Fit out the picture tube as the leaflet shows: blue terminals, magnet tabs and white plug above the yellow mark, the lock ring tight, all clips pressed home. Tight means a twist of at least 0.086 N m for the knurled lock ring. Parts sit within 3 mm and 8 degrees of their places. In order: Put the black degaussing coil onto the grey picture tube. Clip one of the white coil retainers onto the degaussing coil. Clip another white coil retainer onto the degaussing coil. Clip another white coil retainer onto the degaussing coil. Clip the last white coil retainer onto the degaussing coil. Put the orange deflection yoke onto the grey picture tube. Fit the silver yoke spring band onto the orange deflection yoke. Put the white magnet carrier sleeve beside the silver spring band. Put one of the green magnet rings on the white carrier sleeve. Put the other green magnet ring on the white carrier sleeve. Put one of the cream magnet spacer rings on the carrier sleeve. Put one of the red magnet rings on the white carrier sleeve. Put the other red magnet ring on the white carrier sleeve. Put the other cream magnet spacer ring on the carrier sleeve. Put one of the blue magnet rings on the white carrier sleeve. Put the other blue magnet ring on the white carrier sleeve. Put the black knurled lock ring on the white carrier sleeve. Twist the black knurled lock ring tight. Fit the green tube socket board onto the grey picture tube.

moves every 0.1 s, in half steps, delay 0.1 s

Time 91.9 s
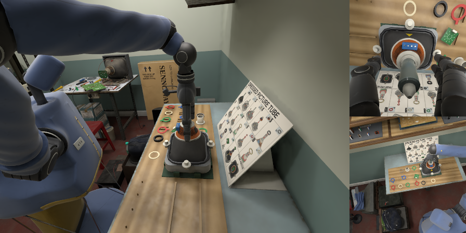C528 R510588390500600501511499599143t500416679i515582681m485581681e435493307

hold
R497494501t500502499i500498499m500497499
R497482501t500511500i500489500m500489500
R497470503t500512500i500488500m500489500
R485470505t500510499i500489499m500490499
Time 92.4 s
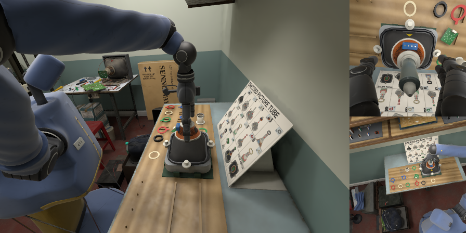C528 R510586390500600501511499599148t500414677i515585678m485584679e434493307

R472478506t500507499i500489499m500490499
R453482509t500506500i500488500m500490500e480494490
R440484519500498500500t500506500i500487500m500488500e478492491
R442482541500494500500t500506500i500487500m500488500e487488505
R454482563499492502500t500507500i500488500m500489500e502486527
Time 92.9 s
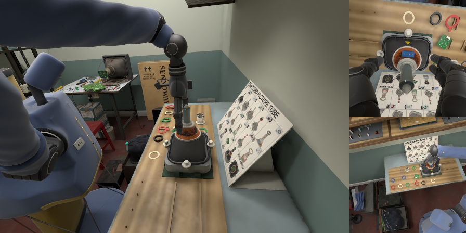C528 R501581392500600501510499599116t500428677i515565678m485567678e429490306

R472486579499488502500t500508500i500487500m500488500e513486547
R486492587499486502500t500509500i500488497m500488500e522488557
R504506595500484500500t500509500i500488492m500488497e536494569
R522518604502484501500t500510500i500487485m500488491e550500579
R536530606502482501500t500510500i500495493m500487485e557508586
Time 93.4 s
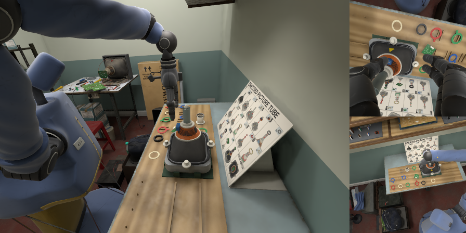C528 R495579412500600500499500600084t500440677i515544674m485548677e433486319

R544536603502482501500t500510499i500496492m500495492e558514589
R548542598501482498500t500511492i500498496m500497493e558520589
R552544595501482498500t500512486m500499496e557522588
R554546594503484499500t500510490i500499500m500500499e554526589
R557546593503484499500t500505500i500497499m500496498
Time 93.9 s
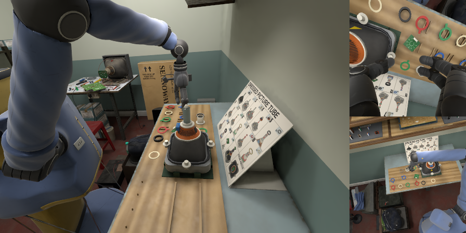C528 R507589439499600500483500599055t500458669i515535662m485536663e447488345

R558548591503482497500t500500499i500500499m500500499
R558548591502482496500t500501497i500500499m500500499
R557550588501484498500t500503497i500498499m500498499
R556550586501484498500t500499498i500501500m500501500e536542597
R552552578502486496500t500499498m500501500e531544586
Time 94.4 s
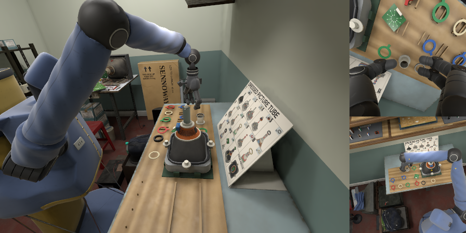C528 R523602463498600500468500595048t500464663i515534661m485535661e458497372

R546554571502488496500t500499497i500502501e531546578
R537558556503490497500e531546560
R528558542503492499500e530544543
R517546522e527536520
R505532509501498498500e522526505
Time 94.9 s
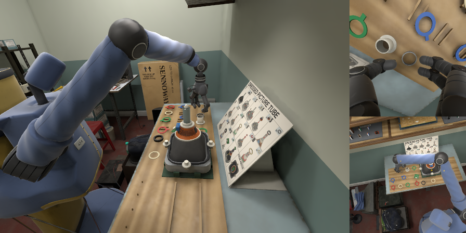C528 R534618479498600500458499591050t500463660i515535662m485535661e465507391

R499514502e512514496
hold
R499498502501500498500
hold
hold
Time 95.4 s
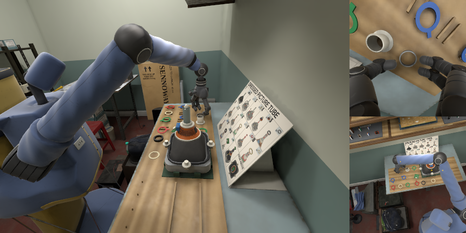C528 R535622481499600500458499591050t500463660i515535662m485535661e467510391

hold
R497508501
R496522500
R496530500
R497530501
R499524502
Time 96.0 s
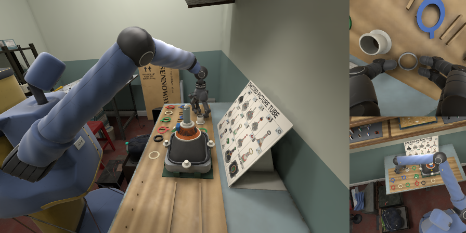C528 R535627481499600500457499590050t500463660i515535662m485535661e469512391

R500516500
R498510499
hold
Rt500500501m500500501
hold
Rt500504500i500495500m500495500
Rt500505499i500495499
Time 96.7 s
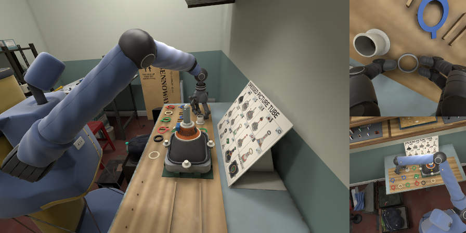C528 R535629481499600501457499590050t500463659i515536661m485536661e471513390

R498506499m500495499
Rt500503500
Ri500499500m500495500
Rm500495500
Ri500499500m500499500
Rt500502500i500498500
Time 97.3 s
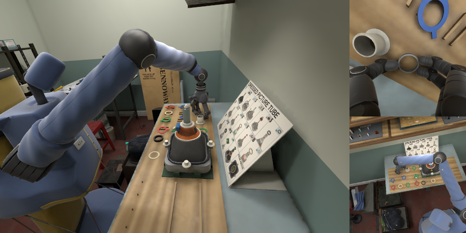C528 R535629481499600501457499590042t500467658i515533660m485530660e471514390

Rt500504499i500497499m500498499
R498500499t500505498i500495499m500497499
R497486501
R497468501
R495444496m500497499
R492428488499502497500e473466497
R484418470e465454481
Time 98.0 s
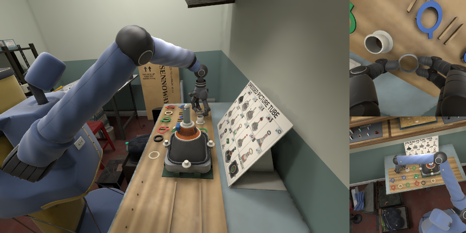C528 R534622480500600501458499591040t500469658i515532660m485530659e469511390

R476412453498504495500e460448460
R469408438498506495500e459446442
R465406432498508495500e453444435
R462406428498508495500e449444436
R462406428499506493500e444446436
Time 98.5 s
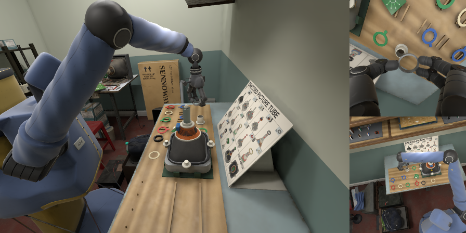C528 R528599465505600500462502593040t500469658i515532660m485530659e457496377

R461408426499506493500e443450433
R459412420498508495500e441454433
R456420417498508495500e440458430
R456426413498508495500e439464427
R454434407498506495500e438470420
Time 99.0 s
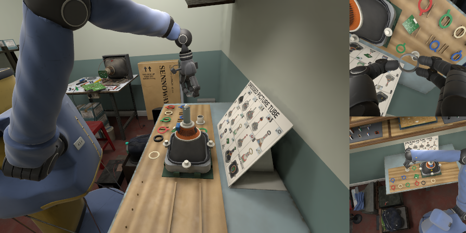C528 R518577444512599500468504595040t500469658i515532660m485530659e441482356

R452442402498508495500e438476414
R449456397499508493500e439482408
R450466395499508493500
R455474393498506495500
R465478395498506495500e449502414
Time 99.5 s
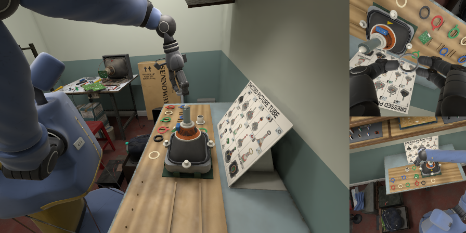C528 R506564417518598499475506597040t500469658i515532660m485530659e424477331

R486486403e458504429
R505490415498504499500e475508446
R524496430e494512467
R533504446498502504500e507512483
R526514468499500513500
